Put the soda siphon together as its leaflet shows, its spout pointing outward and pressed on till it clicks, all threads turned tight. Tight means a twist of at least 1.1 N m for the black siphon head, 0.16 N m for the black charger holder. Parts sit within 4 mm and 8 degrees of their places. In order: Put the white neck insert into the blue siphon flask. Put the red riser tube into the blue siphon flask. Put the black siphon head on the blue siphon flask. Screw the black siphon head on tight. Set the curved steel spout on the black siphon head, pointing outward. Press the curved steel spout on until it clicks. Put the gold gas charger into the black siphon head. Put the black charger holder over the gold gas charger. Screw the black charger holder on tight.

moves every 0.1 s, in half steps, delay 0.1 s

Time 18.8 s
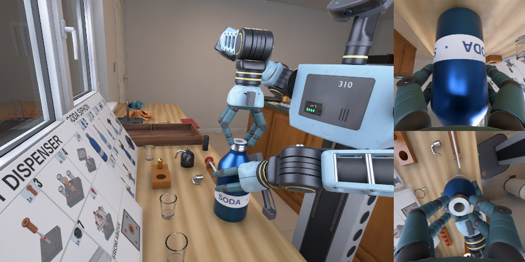C518 R530542370500600500600500502035t519474631i519525631m481525631r481475631e528480447 L530572369470557577407500464087t519552631i519448632m481447632r481554632e612517294

hold
Lt500490502i500513501
hold
hold
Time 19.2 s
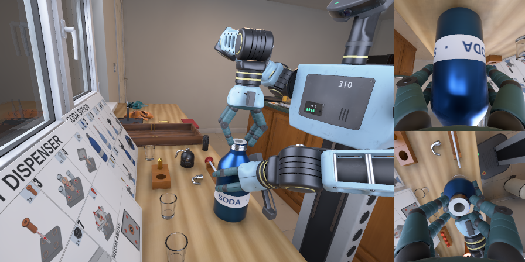C518 R530542370500600500600500502036t519474631i519526631m481526631r481474631e528480447 L530572369470557576407500464087t519552631i519448632m481447632r481554632e612517294

hold
R501492501 L501502501501500499500
R502482504
R500466508
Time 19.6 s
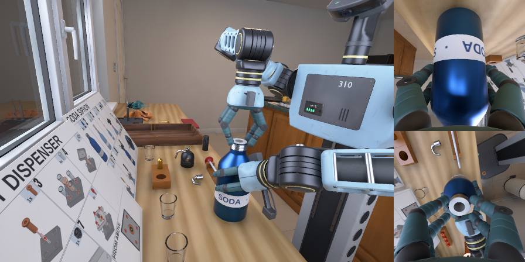C518 R530542370500600500600500502036t519474631i519526631m481526631r481474631e528480447 L530571369470557576407500464087t518551632i519448632m481447632r481553632e612517294

R498456517
R493458543497498500500
R486468573493494499500
R480492605490492499500
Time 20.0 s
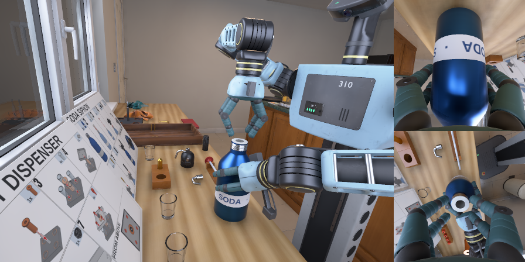C518 R529536373499600499600501502036t519474631i519526631m481526631r481474631e529477450 L531571369470557577407500464087t518551632i519448632m481447632r481553632e612517294

R475516628490490499500
R474544635489490497500e493536650
R475568634489488497500e503550648
R477584629489488497500
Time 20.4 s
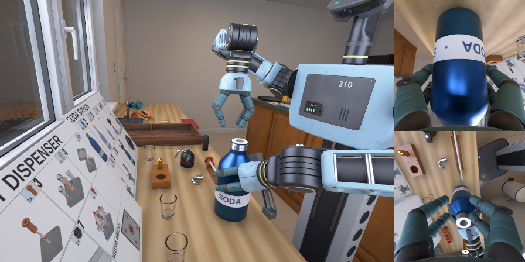C518 R526537391500600493600501507036t519474631i519526631m481526631r481474631e527480471 L531571369470557577407500464087t518551632i519448632m481447632r481553632e612517294

R478594628489488497500
R479596626489488497500
R479598624489488497500
R481598622489488497500
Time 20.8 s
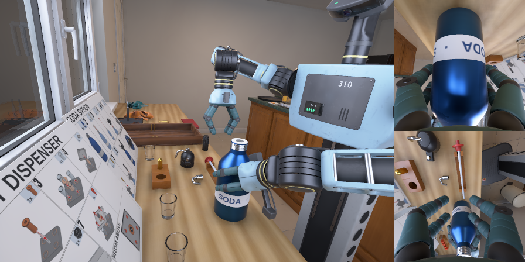C518 R521551411502599485599500514036t519474631i519526631m481526631r481474631e530491495 L531571369470557577407500464087t518551632i519448632m481447632r481553632e612517294

R481598622490488499500
R481594619490490499500
R482588612490490499500
R485572591493492499500
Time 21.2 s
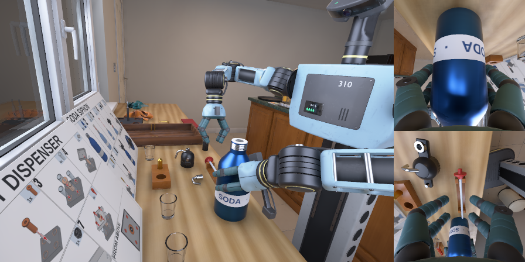C518 R518567431505598478598500520036t519474631i519526631m481526631r481474631e542506514 L530571369470557577407500464087t518551632i519448632m481447632r481553632e612517294

R489554567496494499500
R493532540
hold
hold
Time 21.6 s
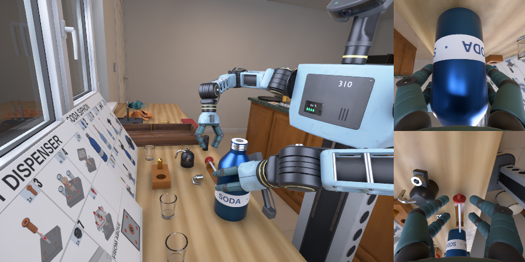C518 R516577444506596475597500524036t519474631i519526631m481526631r481474631e552512521 L531571370470557577407500464087t518551632i519448632m481447632r481553632e612517294

hold
hold
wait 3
R501498496
R503498494
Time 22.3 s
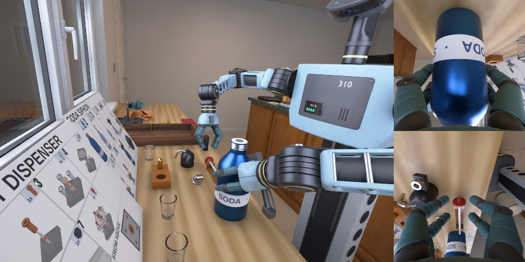C518 R516578445506597475597500524036t519474631i519526631m481526631r481474631e553512522 L530571369470557577407500464087t518551632i519448632m481447632r481553632e612517294

hold
hold
hold
hold
R501506499t500505500i500495500m500495500r500505500 Lt500485501i500523501m500526501r500474501
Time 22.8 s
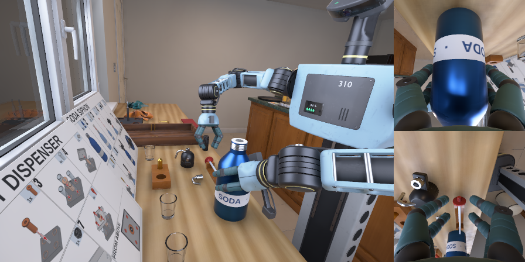C518 R516578444506597475597500524036t519474631i519526631m481526631r481474631e552512521 L530571369470557577407500464087t518551632i519448632m481447632r481553632e612517294

R501516499 Lt500481500i500528500m500532500r500469500
R500530500m500495500r500505500 Li500529500r500468500
R500540500i500497499m500496499r500504499 Li500529499
R500548500t500508498i500488497m500487496r500513496 Li500530499
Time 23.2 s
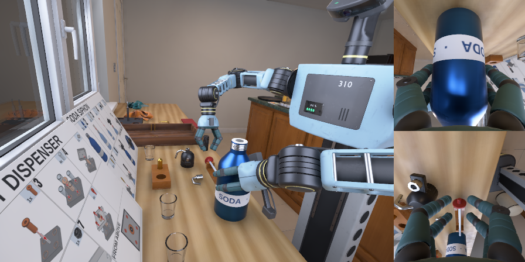C518 R516581444506597475597500524027t519479631i519522631m481521631r481479631e552512521 L530571369470557577407500464086t518550632i519448632m481447632r481552632e612517294

R501552499t500504499i500494499m500494498r500506498
R503550500t500509497i500486496m500487495r500514495
R503542500t500496501i500505502m500506502r500494502
R501530499
